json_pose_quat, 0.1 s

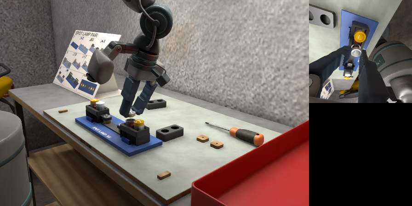R 376 -227 108, -15 32 -94, -98 5 17, 25. Base. Camera -69 -811 362, 65 69 -30, 73 -68 0
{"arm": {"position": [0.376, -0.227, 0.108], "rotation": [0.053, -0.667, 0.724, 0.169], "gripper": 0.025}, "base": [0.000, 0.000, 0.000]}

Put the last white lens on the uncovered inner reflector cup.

{"arm": {"position": [0.376, -0.228, 0.104], "rotation": [0.051, -0.668, 0.724, 0.168], "gripper": 0.021}, "base": [0.000, 0.000, -0.001]}
